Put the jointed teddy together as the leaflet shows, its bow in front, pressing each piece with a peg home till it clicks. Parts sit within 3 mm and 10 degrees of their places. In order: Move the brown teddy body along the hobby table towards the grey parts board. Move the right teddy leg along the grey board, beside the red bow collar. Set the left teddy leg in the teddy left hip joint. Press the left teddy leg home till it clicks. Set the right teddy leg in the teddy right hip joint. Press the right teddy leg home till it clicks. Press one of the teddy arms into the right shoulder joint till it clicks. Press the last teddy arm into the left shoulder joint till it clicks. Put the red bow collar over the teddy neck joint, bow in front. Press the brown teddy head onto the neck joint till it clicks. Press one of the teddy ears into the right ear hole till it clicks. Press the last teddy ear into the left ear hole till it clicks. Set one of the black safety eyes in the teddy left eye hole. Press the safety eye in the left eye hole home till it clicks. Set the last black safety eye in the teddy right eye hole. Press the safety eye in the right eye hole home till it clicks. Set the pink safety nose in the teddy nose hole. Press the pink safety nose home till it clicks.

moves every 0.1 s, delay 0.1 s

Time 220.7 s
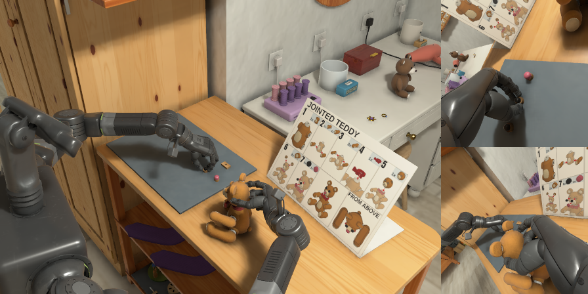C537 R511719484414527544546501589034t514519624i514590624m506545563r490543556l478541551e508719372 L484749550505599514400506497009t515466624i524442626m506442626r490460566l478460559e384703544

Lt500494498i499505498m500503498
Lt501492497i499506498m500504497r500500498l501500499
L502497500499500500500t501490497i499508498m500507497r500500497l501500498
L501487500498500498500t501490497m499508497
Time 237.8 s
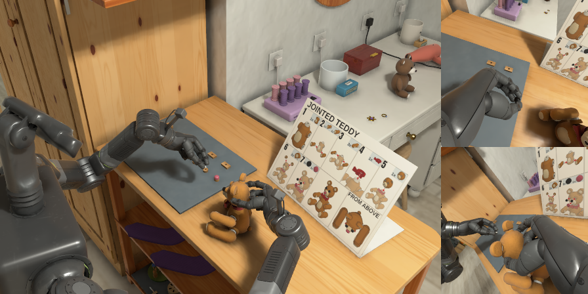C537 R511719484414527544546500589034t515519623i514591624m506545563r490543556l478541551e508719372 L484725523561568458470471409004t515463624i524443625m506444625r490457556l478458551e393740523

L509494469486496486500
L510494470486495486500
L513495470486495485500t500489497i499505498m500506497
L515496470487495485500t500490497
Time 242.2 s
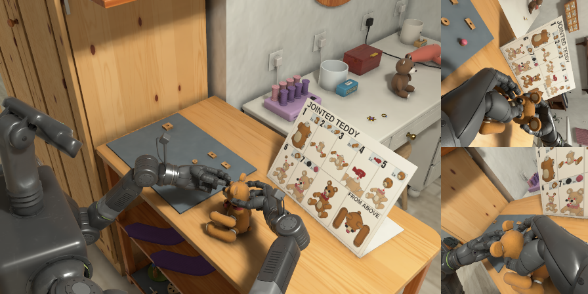C537 R511719484414527544546501589034t514519623i514591624m506545563r490543556l478541551e508719372 L500717496589500454459451423017t515469624i524437625m506438625r490459564l479462558e393760492

L502502500
Lr500500502l500499501
Lt500498500i500502500m500503500
L501502501t500496500i500504500m500505500
L501502501499500499500t500496500i500504500
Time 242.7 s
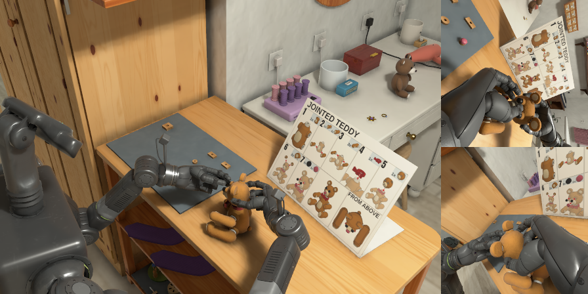C537 R511719484414527544546501589034t514519623i514591624m506545563r490543556l478541551e508719372 L500717496589499454459451423013t515467624i524439625m506440625r490459566l479461560e393760491

L501502501t500496500i500505500m500505500
Lt500496500i500505500m500505500
L505501499t500496500i500505500m500505500
L508501497t500496500i500505500m500505500
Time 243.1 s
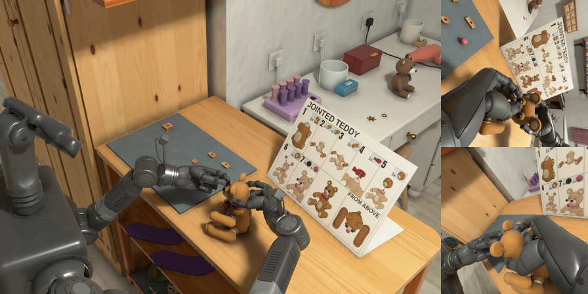C537 R511719484414527544546501589034t514519623i514591624m506545563r490543556l478541551e508719372 L500718496589498454459451423002t515462624i524445625m506446625r490459566l479461560e393760491

L510501495t500496500i500505500m500501500e497499504
L510501495t501494498i499503499m500504498r500500499e496499507
L510501495r500500498l500500499e496499506
L511502494l500500498e498500502
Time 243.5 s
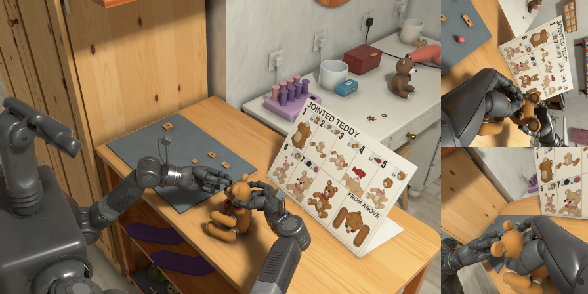C537 R512719484415527545547501588034t514519623i514591623m506545563r490543556l478541551e509719372 L502717495589498454459451423000t516460624i524447625m506447626r490459566l479461559e395760492

L511502494t500495498r500500498e498500500
L510503494e497501500
L509503494
hold
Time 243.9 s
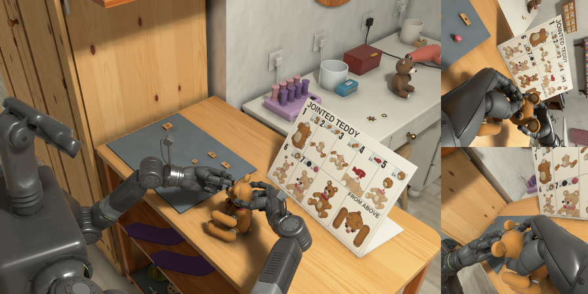C537 R513719483415527546547500588034t514519623i513591623m506545563r490543556l478541551e509719371 L504717495589498454459451423000t516461624i524446625m506447625r490459564l479461558e396760492

L507503495
L506503495
L501503498
L496503501
L493503503
